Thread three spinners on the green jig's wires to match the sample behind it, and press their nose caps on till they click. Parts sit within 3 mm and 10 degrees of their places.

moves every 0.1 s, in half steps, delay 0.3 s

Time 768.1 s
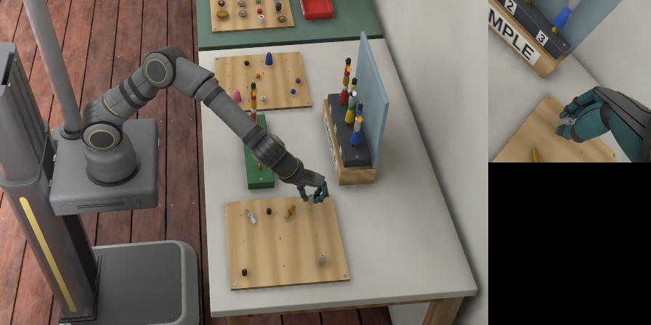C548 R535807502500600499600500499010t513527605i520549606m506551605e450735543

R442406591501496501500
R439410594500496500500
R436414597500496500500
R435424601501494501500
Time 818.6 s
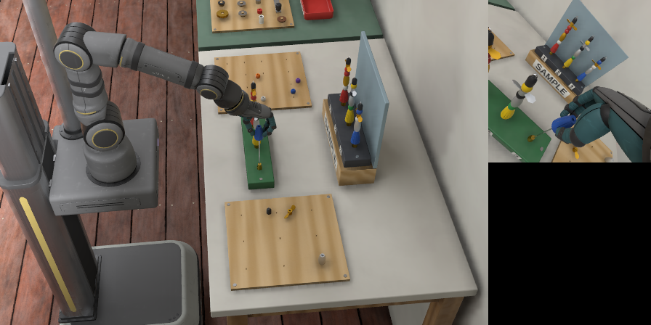C548 R504780533500600503600500507015t512524604i520551606m505552606e403716539

R501566493530500501500t501503500
R501574496
R501572499
R500560500
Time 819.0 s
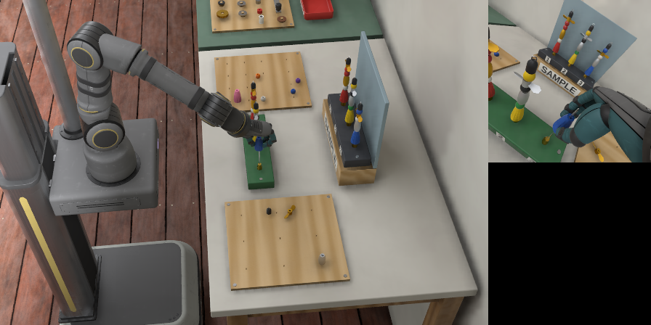C548 R504791532497596528600501508015t512524604i520552606m505552606e412716540

R500538500
hold
hold
hold
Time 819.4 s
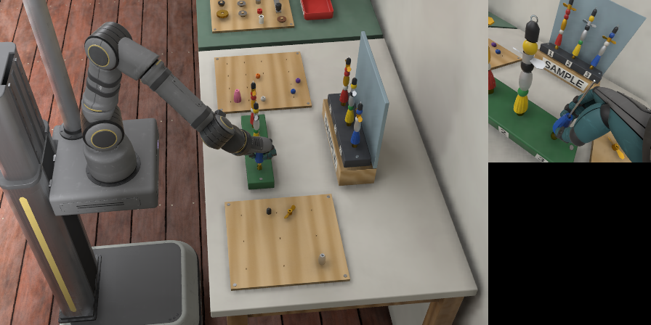C548 R504801532497594534600500508015t513524605i520552606m505551606e420718542

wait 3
R500502500t500501500i500499500m500499500
Rt500499500i500501500m500501500
R500504500t500499500i500502500m500502500
R501500499t500498500i500502500m500502500
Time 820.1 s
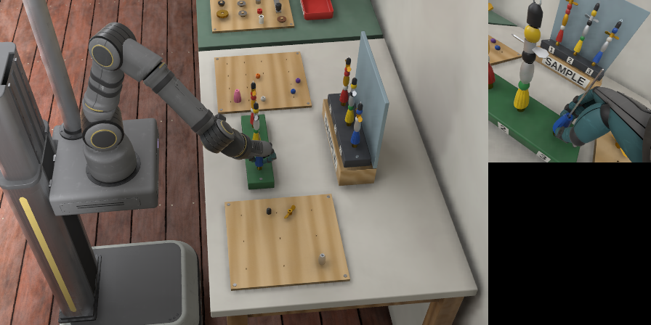C548 R504805532497594534600500508015t513524605i520552606m505551606e422718542

R501494499t500497500i500503500m500503500
R501476499t500494500i500507500m500507500
R500454500t500491500i500511500m500511500
R500420500t500494500i500508500
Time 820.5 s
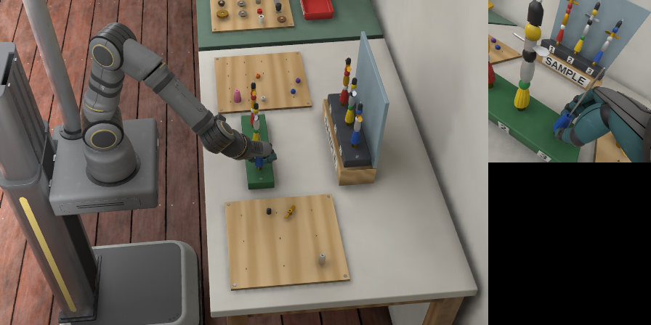C548 R504805532497594534600500508019t512522605i520554606m505553606e422718542

R504392493500502500500
R517394466496512501500
R530418432490524502500
R543460408486536503500
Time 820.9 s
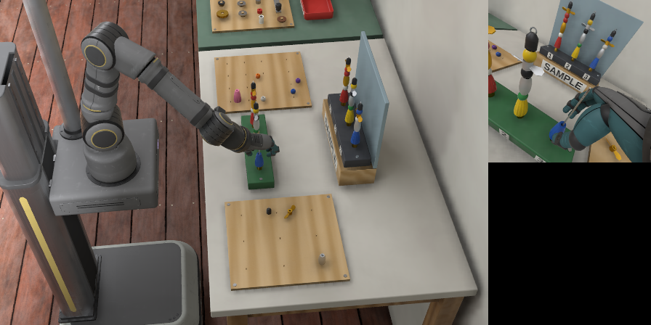C548 R504796532497594534600500508037t512514605i520563606m505564606e418717541

R550494395486542503500m500499500
R551520390484546504500
R552532389484546504500e579522513
R554540388484544504500e589532512
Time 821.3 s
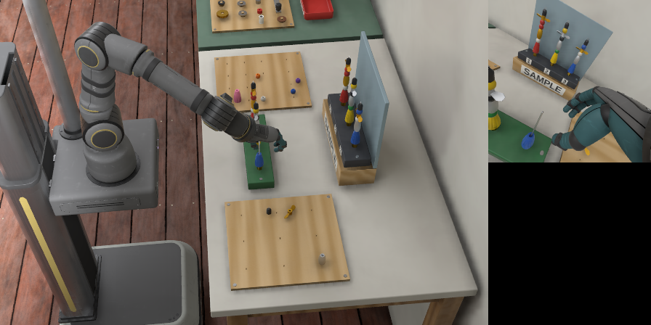C548 R509784521501596529600501493038t512514605i520564606m505565606e415717540

R555544383484538504500
R556548379483528506500
R558550378483518506500
R558552378483508506500
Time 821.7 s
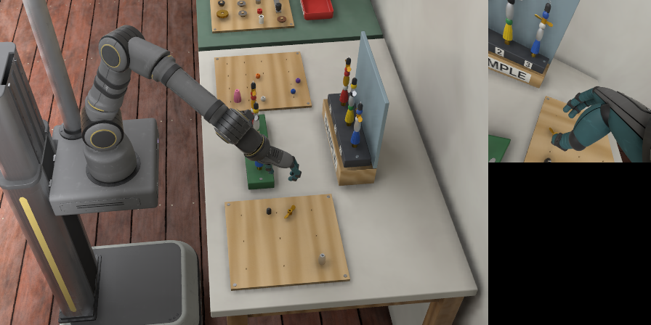C548 R518789502504598520595503468038t512514605i520564606m505564606e427720542

R559552379483500503500
R558554380483498503500
R557552385483500503500
R545546405486502503500
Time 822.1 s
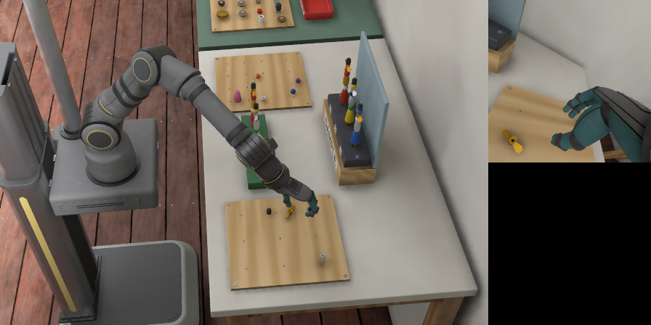C548 R527796484502599512591503458038t512514605i520564606m505564606e444730538

R533534429490504502500
R519520460
R510510481
R503502494499502499500
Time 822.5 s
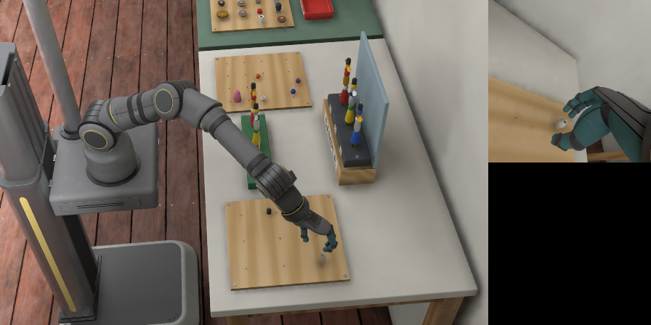C548 R537805463499600502591502458038t512514605i520564606m505564606e456746526

hold
R500500500
hold
hold
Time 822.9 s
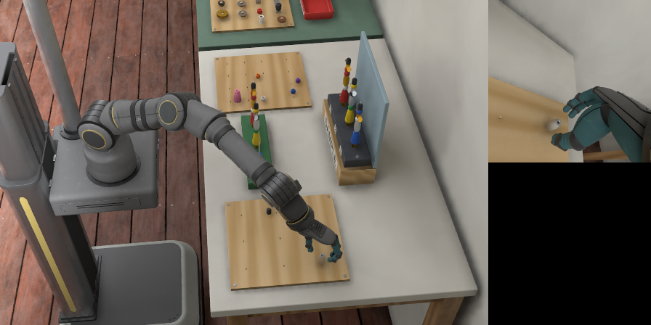C548 R538807459499600501590501456038t512514605i520564606m505564606e458751522

hold
hold
R499500501
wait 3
R504512501t500504500i500495500m500496500
